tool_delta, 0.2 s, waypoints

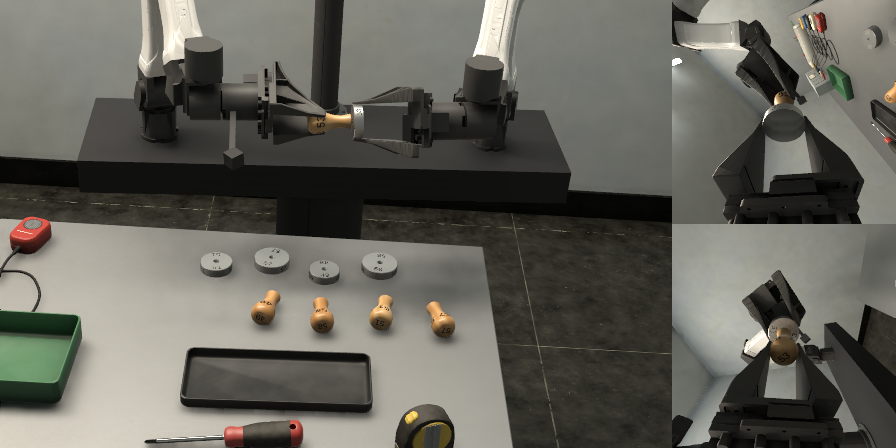R 15 790 1507, 100 -1 7, -1 96 27, 34. L 79 788 1514, -98 -3 -18, 6 90 -43, 52. Camera 1035, 3 54 84, 100 -5 0

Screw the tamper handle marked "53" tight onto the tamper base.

R502494503499498543498 L495494498500499549495
